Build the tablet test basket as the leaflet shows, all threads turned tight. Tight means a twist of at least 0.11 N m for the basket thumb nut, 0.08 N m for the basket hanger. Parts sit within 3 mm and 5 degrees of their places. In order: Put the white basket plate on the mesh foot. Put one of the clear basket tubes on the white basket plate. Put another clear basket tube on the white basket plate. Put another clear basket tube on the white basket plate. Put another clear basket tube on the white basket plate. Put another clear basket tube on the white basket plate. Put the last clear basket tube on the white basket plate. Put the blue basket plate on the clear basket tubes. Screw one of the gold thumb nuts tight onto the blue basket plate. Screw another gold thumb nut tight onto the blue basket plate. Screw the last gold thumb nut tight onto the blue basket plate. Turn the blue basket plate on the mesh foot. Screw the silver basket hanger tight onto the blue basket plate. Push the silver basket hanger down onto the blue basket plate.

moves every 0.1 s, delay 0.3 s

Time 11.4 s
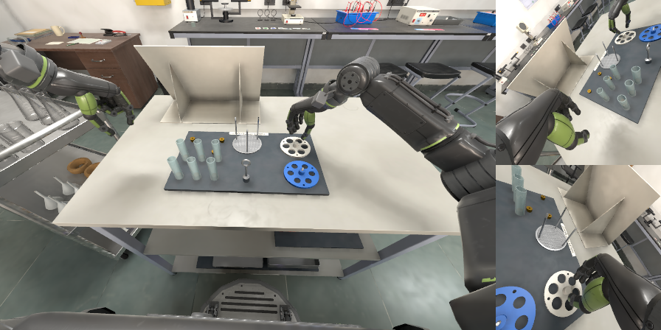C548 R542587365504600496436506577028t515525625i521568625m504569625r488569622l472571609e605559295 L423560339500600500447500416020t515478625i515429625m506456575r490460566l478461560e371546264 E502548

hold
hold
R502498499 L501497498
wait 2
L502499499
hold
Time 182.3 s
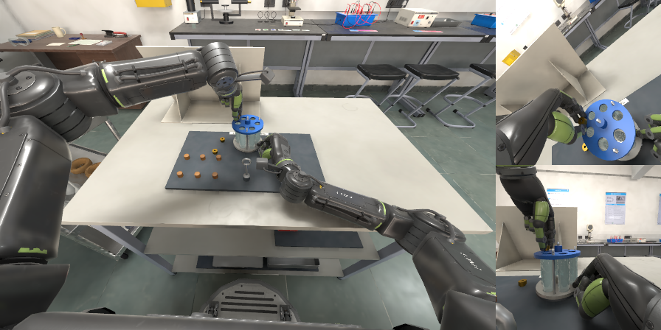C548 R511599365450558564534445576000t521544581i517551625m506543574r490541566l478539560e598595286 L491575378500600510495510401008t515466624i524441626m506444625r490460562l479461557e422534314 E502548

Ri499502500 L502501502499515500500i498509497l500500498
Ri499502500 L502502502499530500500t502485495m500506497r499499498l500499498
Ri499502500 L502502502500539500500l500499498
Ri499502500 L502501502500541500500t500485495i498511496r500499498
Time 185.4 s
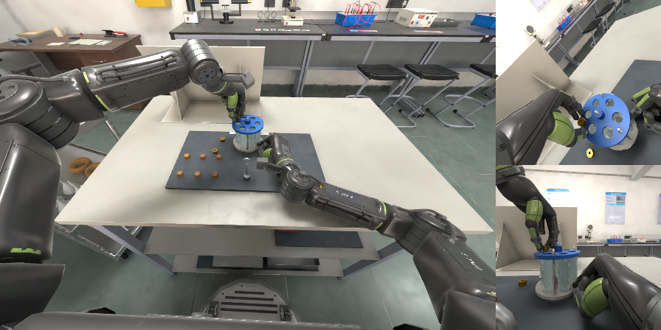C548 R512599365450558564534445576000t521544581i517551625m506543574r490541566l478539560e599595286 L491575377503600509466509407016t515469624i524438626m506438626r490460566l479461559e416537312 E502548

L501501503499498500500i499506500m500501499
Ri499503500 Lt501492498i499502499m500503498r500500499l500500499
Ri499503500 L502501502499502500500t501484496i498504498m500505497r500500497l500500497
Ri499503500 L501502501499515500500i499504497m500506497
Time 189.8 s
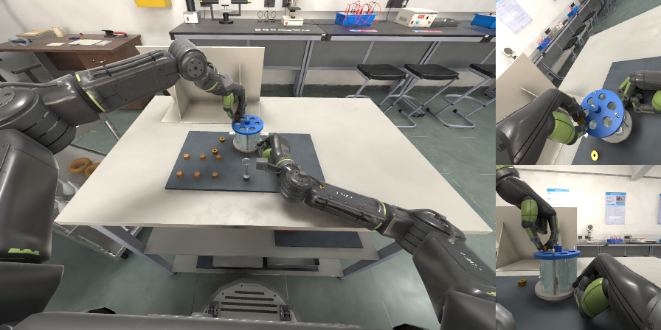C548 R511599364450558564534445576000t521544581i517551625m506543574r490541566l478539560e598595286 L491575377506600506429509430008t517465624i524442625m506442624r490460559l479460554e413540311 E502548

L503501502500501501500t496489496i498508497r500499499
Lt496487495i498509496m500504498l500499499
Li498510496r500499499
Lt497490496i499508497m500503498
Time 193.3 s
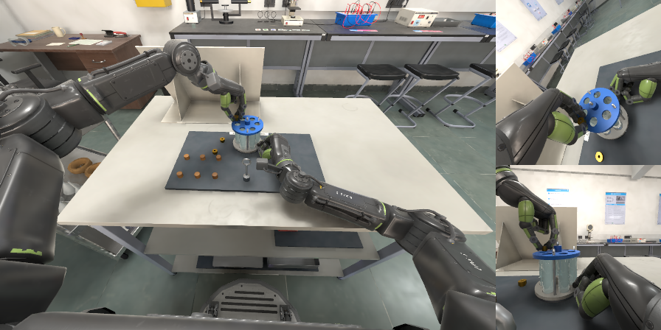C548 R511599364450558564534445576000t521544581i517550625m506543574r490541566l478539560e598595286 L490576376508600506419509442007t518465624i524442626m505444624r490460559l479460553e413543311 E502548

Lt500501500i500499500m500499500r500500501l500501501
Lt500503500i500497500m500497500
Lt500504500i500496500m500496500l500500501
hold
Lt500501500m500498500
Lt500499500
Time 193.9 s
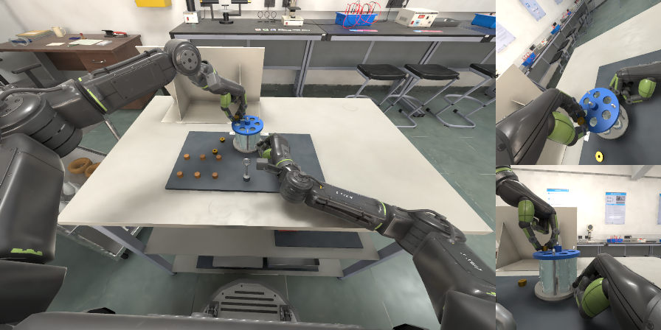C548 R511599364450558564534445576000t521544581i517551625m506543574r490541566l478539560e598595286 L491576376507600506419509442012t518468624i524439625m505441624r490459558l478460552e413542311 E502548

hold
Lt499500500i500498500m501498500r500500502l500500502
L501501503499498500500t498501501m501498501l501502503
L502501503499485500500t498502501i500499500m501498501r500503504l501502503
L502501502500469500500m500498501r500502504l501501503
L502501501500461501500t499501500m500499500l500500502e501476496
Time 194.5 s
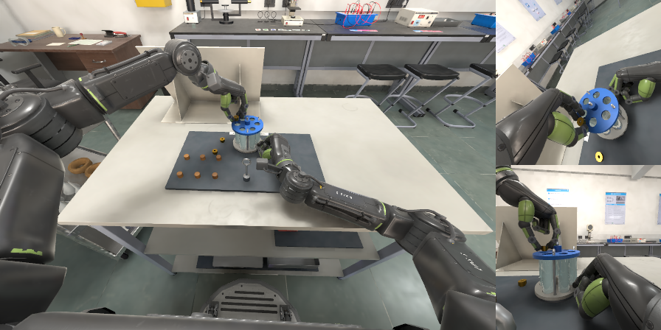C548 R511599364450558564534445576000t521544581i517551625m506543574r490541566l478539560e598595286 L491576376507600506419509442017t518469624i524436626m506438624r490459559l478459554e413542312 E502548

L502501502500460500500t499494500i500506500m500505500r500499504l500500504
L503501503500459500500l500500503
L503501503500460500500i500506500m500505500e526483506
L503501503500474500500t500500499i500506500m500505500
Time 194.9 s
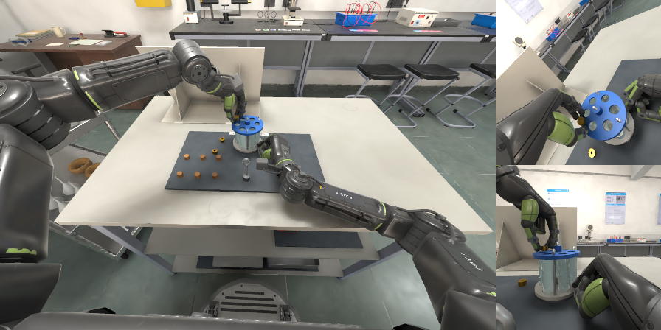C548 R511599364450558564534445576000t521544581i517551625m506543574r490541566l478539560e598595286 L490576376504600508451509413019t516470625i524435626m506436625r490461563l479461557e413537310 E502548

L502501503500489500500t501495499i499502499m500502499
Lt502488496i499504498m500505497r500500498l500500498
L502501502t502481494i498506497m500506496r500500497
L502501502499502500500t502480493i498508497m500507496l501500497
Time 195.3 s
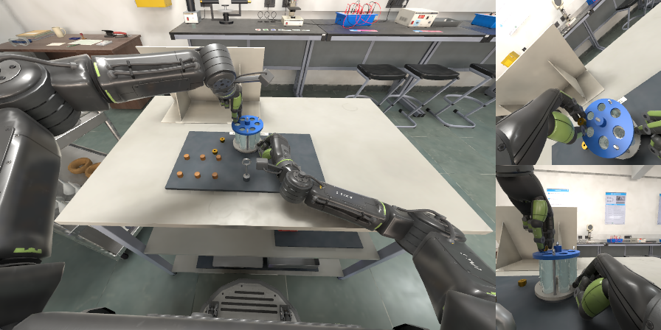C548 R511599364450558564534445576000t521544581i517551625m506543574r490541566l478539560e598595286 L491575376501600510495510401011t515468625i524442626m506441626r490460566l479461560e421530312 E502548

L501500502499516500500t502482494r500500497l501499497
L501501502499531500500i498509497m499508497r500500497
L501501502500539500500l500500498
L501501502500541500500t499484494i498511496r500500497l500500498
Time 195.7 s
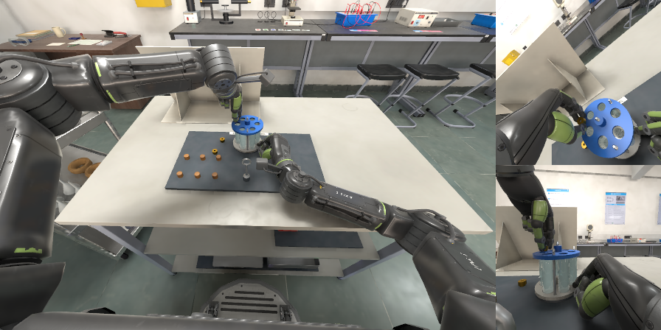C548 R511599364450558564534445576000t521544581i517551625m506543574r490541566l478539560e598595286 L491576376501600509492509401008t515465624i524441625m506441625r491460563l479461557e421530312 E502548

L501501502500541500500
L502501503500539500500t496484494m501506497r499500497l500499498
L501501503500526500500e502512503
L502501502500511500500t495484494r500499498l500499498
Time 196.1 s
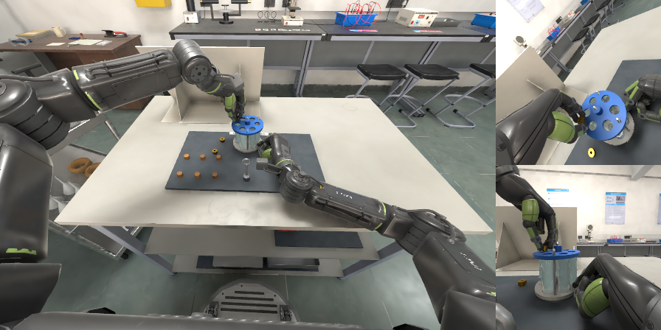C548 R511599364450558564534445576000t521544581i517551625m506543574r490541566l478539560e598595286 L490576376505600507440509420007t519464624i524441626m505442625r491460560l479460554e413536310 E502548

L503501501500503500500
hold
Lt494485494r499499499l500499499
Lt495488496i499509497m500504498
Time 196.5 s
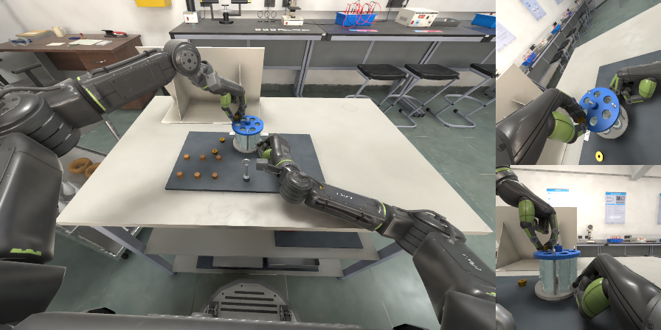C548 R511599364450558564534445576000t521544581i517551625m506543574r490541566l478539560e598595286 L490576376508600506419509442007t518464624i524440626m506443624r490460557l478459552e413542311 E502548

Lt498495499i500503499m500501500r500499500
Lt501501500i500499500m500499500r501501501l500501501
Lt501503500i499497500m500497500
Lt500504500i500495500m500495500
Li500495500m500496500
Lt500502500i500497500m500497500
Lt499501500r500500502l501500501
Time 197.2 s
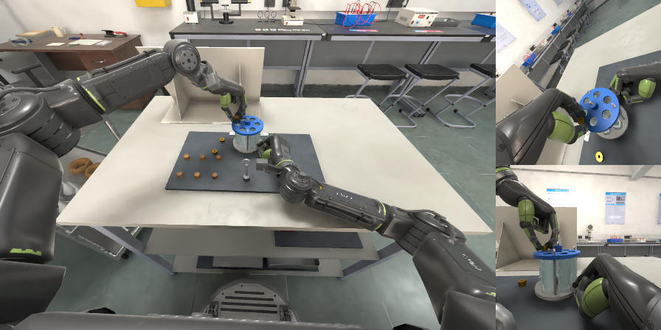C548 R511599364450558564534445576000t521544581i517551625m506543574r490541566l478539560e598595286 L490576376508600506419510443011t518467625i524439626m506442625r491459557l478459552e413542311 E502548

Lt498501500i500501500m500498500r499500504l500500503
Lt498501500r499501504l500501503
L501501503500498501500t498501500r499499504l501503503
L501501503500485501500r500500504l501502503
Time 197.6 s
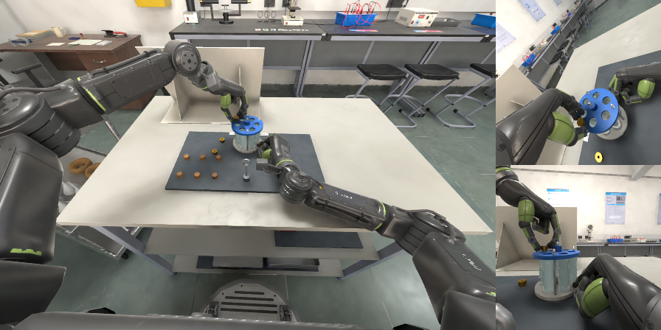C548 R511599364450558564534445576000t521544581i517551625m506543574r490541566l478539560e598595286 L491576376508600505419509443019t518470625i524434626m506437625r491460558l478459553e413542311 E502548

L502501502499469500500r500499503l501501503
L502501502499461500500r500500502e503475496
L502501502500459500500t500495500i500506500m500504501r500500502l500499502
L503501502500459500500
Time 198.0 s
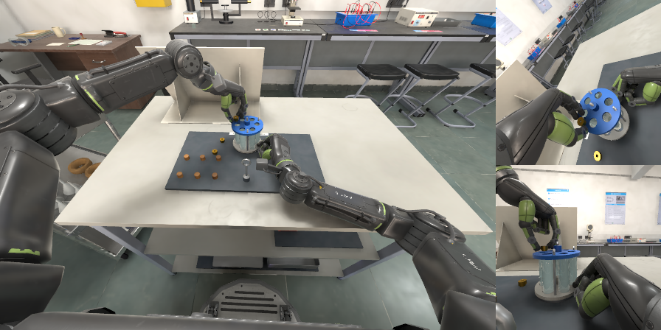C548 R511599364450558564534445576000t521544581i517551625m506543574r490541566l478539560e598595286 L490576376506600506428509431019t515470624i524435626m506436625r490460564l479462557e412541311 E502548

L504501503500461500500t500495500i500507499m500504500
L503501503500474500500t499500500i499502500m500506500
Lt500496499i499503499m500503499
L501501503499498500500t501489496i499505498m500505497r500500498l500500498
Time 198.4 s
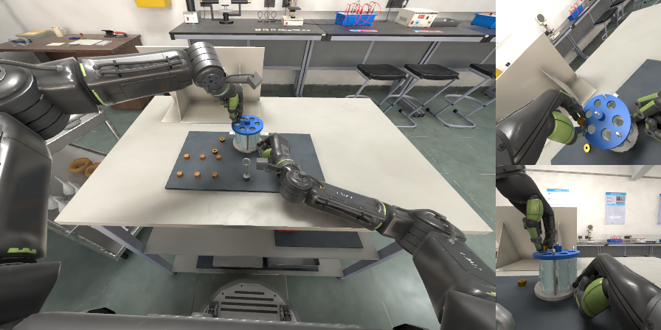C548 R511599364450558564534445576000t521544581i517551625m506543574r490541566l478539560e598595286 L490575376502600509479509403012t515467625i524440626m506439626r490460566l479461559e417531311 E502548

Lt501486496i499507498m500504497r500500497l501500497
L502500503500502501500
L502500502500515501500m500505498r500500497l501499497e488501496
L501501502499531500500i498507498r500500497
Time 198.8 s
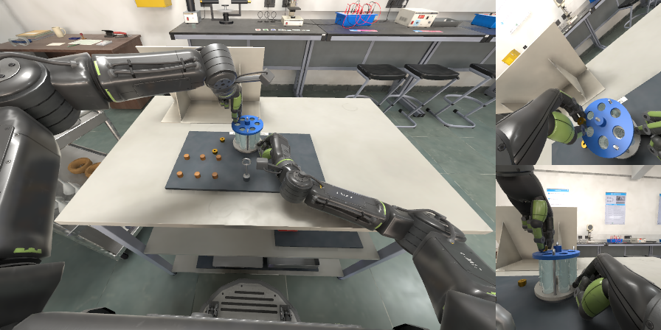C548 R511599365450558564534445576000t521544581i517551625m506543574r490541566l478539560e598595286 L490576376501600509495509401009t515466624i524442625m506441625r490460565l479461558e422529312 E502548

L500501502499539499500i498508497l500500498
L501501502500541499500t499487496i498509497r500500497l500500498
L501501502500541500500t497486495i498511496m500506498l500500498
L500501503500539500500t497484494m500508497r500499497l500499498
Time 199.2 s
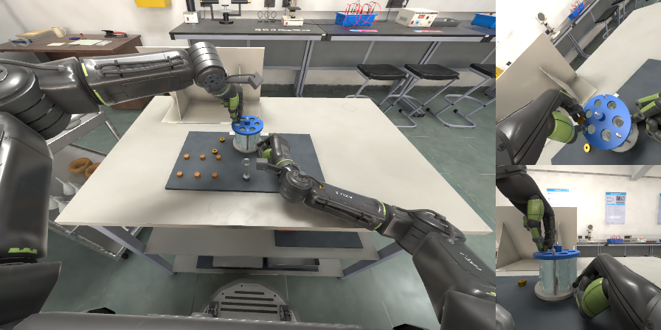C548 R511599364450558564534445576000t521544581i517551625m506543574r490541566l478539560e598595286 L490576376503600508466509406009t518465624i524440626m506441625r490460561l479460555e417531311 E502548

L501501503500526500500l500499498
L502501502500511500500t496486495i499508497m500506497r500499498
L503501502500503500500t495489496i499508497m500504498r500499498l500499499
Ri500502500 L502501502t495488495
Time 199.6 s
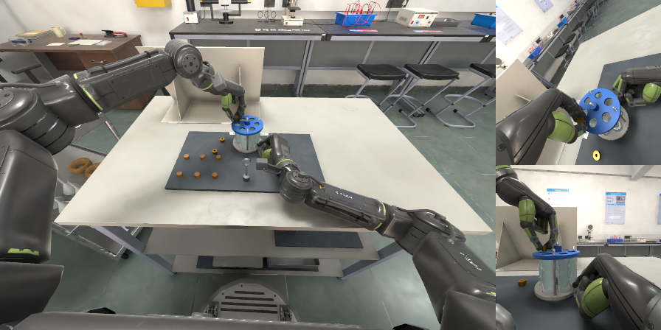C548 R511599364450558564534445576000t521544581i517551625m506543574r490541566l478539560e598595286 L490576376507600505422509439007t519464624i524442626m506442625r490459558l479460552e412540311 E502548

Lt495486495i498509497m500505498r499499499
Lt496483494i498510497m500506497r499498499
L502501502500509500500t497478491i497513495m500509495
Ri499502500 L502501502500519500500t497478490m500510495e507507504
Ri499502500 L502502502499525501500i497514494
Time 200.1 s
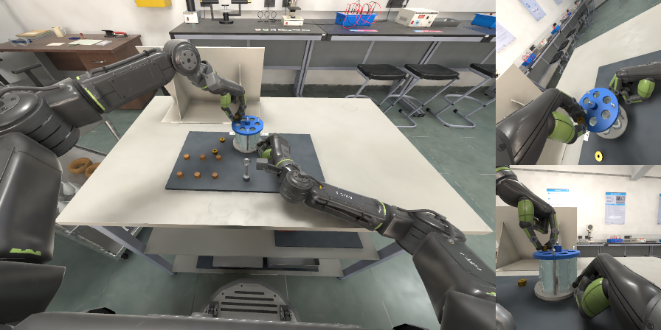C548 R511599364450558564534445576000t521544581i517551625m506543574r490541566l478539560e598595286 L490576376508600505419509442007t518464624i524441626m505442625r490458556l478458551e413542311 E502548

Ri499502500 L502501502499526501500
L502502501500518500500t494479491i497515494
L502502501t498479491i496513495
L502502501499502500500
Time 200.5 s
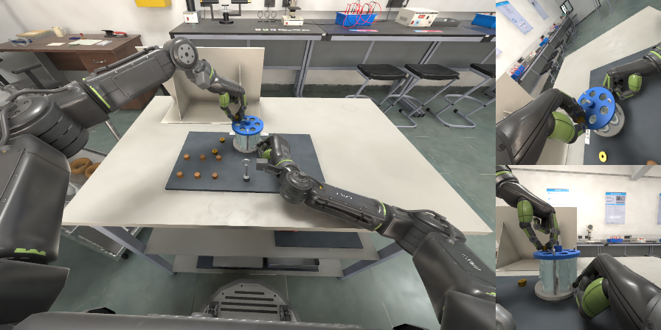C548 R511599364450558564534445576000t521544581i517551625m506543574r490541566l478539560e598595286 L490576376508600504408509462005t519463623i525441626m505443625r490457556l478458551e416544313 E502548

hold
hold
Lt497483493i497512496m501507496
Lt499493498i499505499m501503499
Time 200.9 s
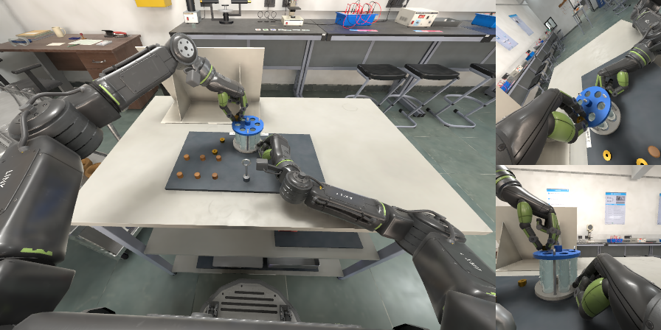C548 R511599364450558564534445576000t521544581i517551625m506543574r490541566l478539560e598595286 L490576376509600503403510477003t521461623i525441626m504443624r490457556l478458551e419546314 E502548

L502501502500500501500t500501500i500499500m500499500
Lt499503500i500497500m500497500
Lt499504500i500496499m499495500
Lt496506500i499494499m501492500r500502504l501502502
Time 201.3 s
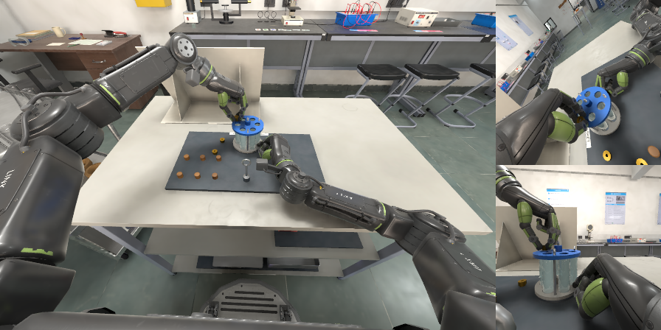C548 R511599364450558564534445576000t521544581i517551625m506543574r490541566l478539560e598595286 L490576376509600502403510477004t522462623i525441626m504444624r490457556l478458551e419546314 E502548

Lt494507501i499496500m502493501l501503503
Lm502496501r500502507l500502505
Lt497503501
hold
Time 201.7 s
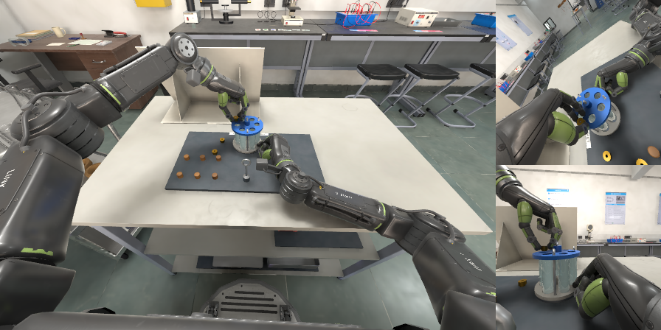C548 R511599364450558564534445576000t521544581i517551625m506543574r490541566l478539560e598595286 L490576376509600502403509477014t521467623i525436625m504438624r490457556l478459551e420546314 E502548

L501502502t499500500r500500502l501500502
Lr500500502
Lr500500502l501500502
Lr500500502l500500502
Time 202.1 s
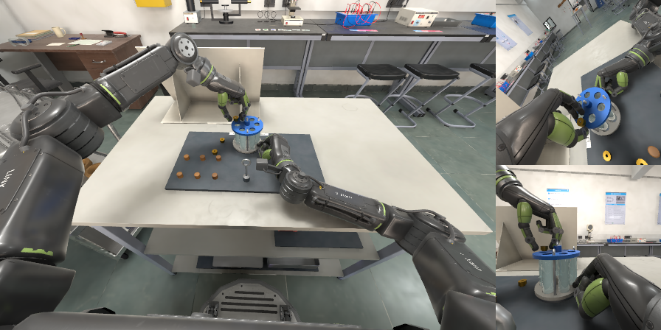C548 R511599364449558564534445576000t521544581i517551625m506543574r490541566l478539560e598595286 L490576376509600502403509477023t516472625i524434626m506434625r490459563l478461556e420546314 E502548

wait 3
L501500503
hold
hold
L501501502
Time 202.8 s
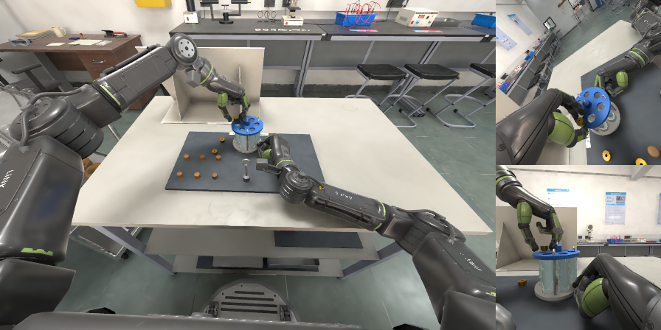C548 R511599364449558564534445576000t521544581i517551625m506543574r490541566l478539560e598595286 L490576376509600502403509477022t515472625i524434626m506434625r490459566l478461559e419546314 E502548

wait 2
L499489503500495500500t500502500i500498500m500498500
L497478502500488500500
L494482501500476500500e480481490
L491494500499466501500e474480485
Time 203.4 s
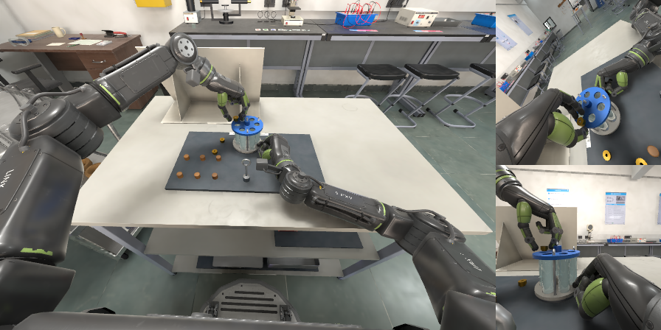C548 R511599364449558564534445576000t521544581i517551625m506543574r490541566l478539560e598595286 L490575376509600502403509476023t515472625i524434626m506434625r490459566l478461559e419546314 E502548

L490500500499461500500e477477484
L491500501500460500500e485478487
L490500501500460500500e493478490
L490500500499460500500e501478494
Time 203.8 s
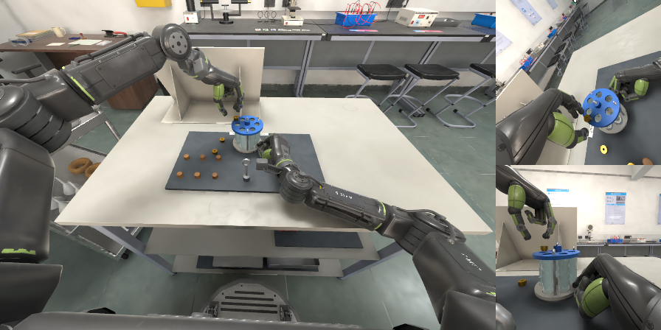C548 R511599364450558564534445576000t521544581i517551625m506543574r490541566l478539560e598595286 L486569375507600505420509441026t515474625i524432626m506432625r490459566l478461559e412539310 E502548

L490500501499460500500e508480498
Ri499503500 L491500501500461500500e514483502
L492506501500463500500e517488504
L494513501500469500500
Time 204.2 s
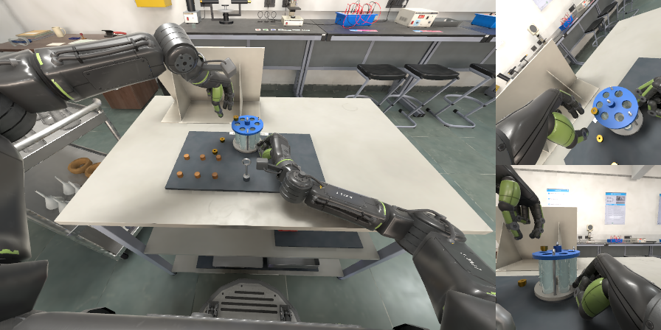C548 R511599364450558564534445576000t521544581i517550625m506543574r490541566l478539560e598595286 L481569374503600508466509406026t515474625i524432626m506432625r490459566l478461559e408529306 E502548

L497525502499482500500
L500537502
L501545502499499501500
L502542502e500515505
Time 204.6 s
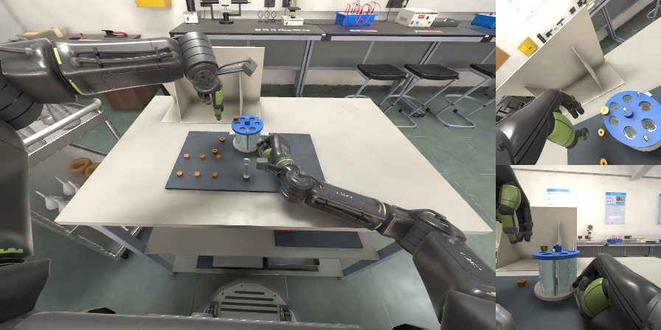C548 R511599365450558564534445576000t521544581i517550625m506543574r490541566l478539560e598595286 L477572374499600510514510401026t515474625i524432626m506432625r490459566l478461559e414524307 E502548

L502526503
L502510502
hold
hold
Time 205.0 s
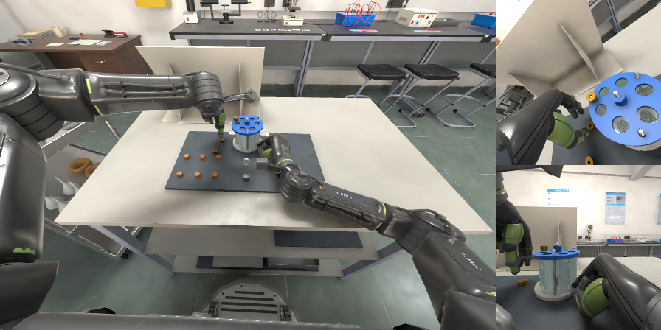C548 R511599364450558564534445576000t521544581i517550625m506543574r490541566l478539560e598595286 L477589374498600509517509402026t515474625i524432626m506432625r490459566l478461559e415531310 E502548

L501480503
L501460503
L501452501
L499459496e498478491
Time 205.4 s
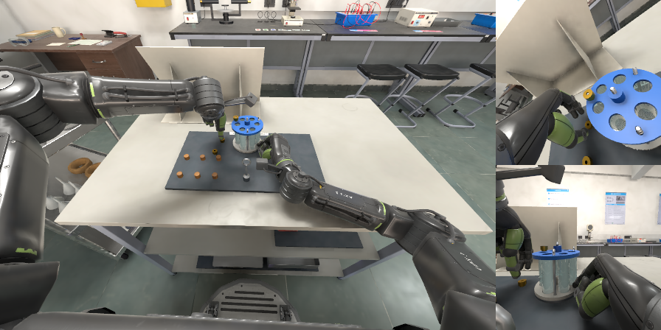C548 R511599364450558564534445576000t521544581i517550625m506543574r490541566l478539560e598595286 L477589374498600509516509402026t515474625i524432626m506432625r490459566l478461559e415532310 E502548

L495472483
L491488470
L491504469
L494516476
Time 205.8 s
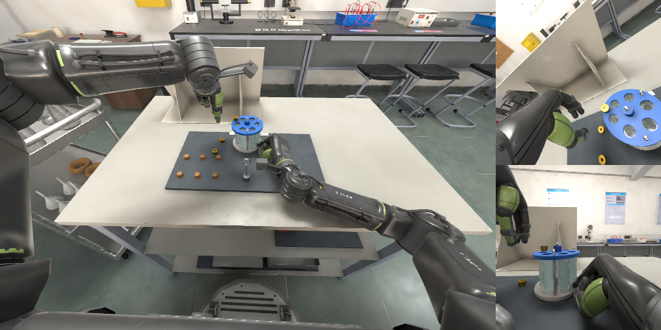C548 R511599364450558564534445576000t521544581i517551625m506543574r490541566l478539560e598595286 L476570372499600509516509402026t515474625i524432626m506432625r490459566l478461559e414524307 E502548

L497528487
L500537496e496513503
L501541501e501514506
L502539502e501515506
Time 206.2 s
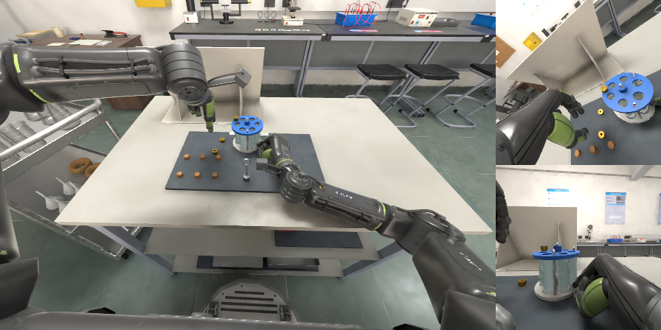C548 R511599364450558564534445576000t521544581i517551625m506543574r490541566l478539560e598595286 L472573359498600509516509402026t515474625i524432626m506432625r490459566l478461559e407523303 E502548

L502524502
L502509502
hold
hold
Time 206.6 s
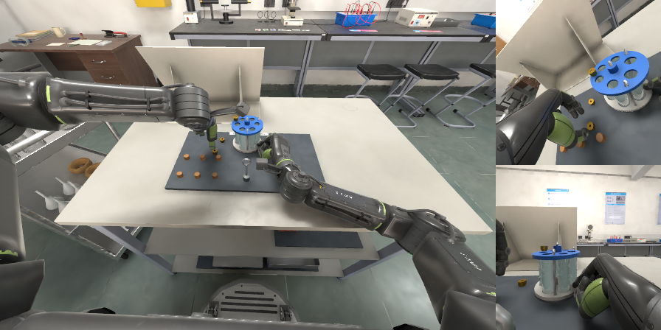C548 R511599364450558564534445576000t521544581i517550625m506543574r490541566l478539560e598595286 L472589358498600509516509402026t515474625i524432626m506432625r490459566l478461559e406529305 E502548

L502508503
L502515503
L502517502
Ri499503500 L503516502t500494500i500506500m500505500
L502511502
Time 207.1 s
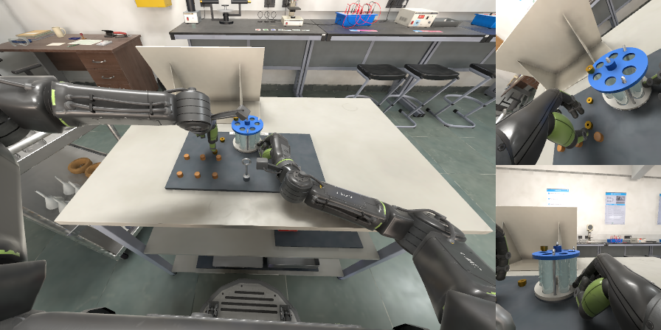C548 R511599365450558564534445576000t521544581i517550625m506543574r490541566l478539560e598595286 L472590358498600509516509402026t515474625i524432626m506432625r490459566l478461559e407530306 E502548

Lt501495500i500507499m500505500
Lt501496500i500507499m500505500
Lt500496500i500506500m500505500
Lt500501500m500505500
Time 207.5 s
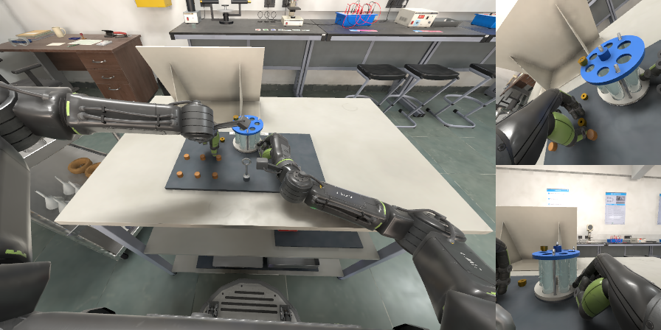C548 R511599365450558564534445576000t521544581i517550625m506543574r490541566l478539560e598595286 L473596358498600509516509402018t514469624i524437626m506436625r490459566l478461559e407534307 E502548

Ri499503500 Lt501496499i499500499m500501499
Lt501490497i499502498m500502498r500500498l501500498
Lt502484495i499504498m500504497r500500497
Li499506498m500506497l501499497
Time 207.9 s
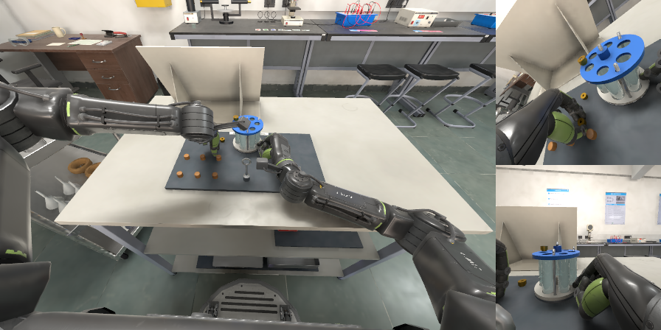C548 R511599365450558564534445576000t521544581i517550625m506543574r490541566l478539560e598595286 L473596358498600509516509402011t515468625i524442626m506440626r490459566l478461559e407534307 E502548

Li499507498m500507497r500500497
Lr500500497l501499497
Lt501488496
Lr500500497l500500498
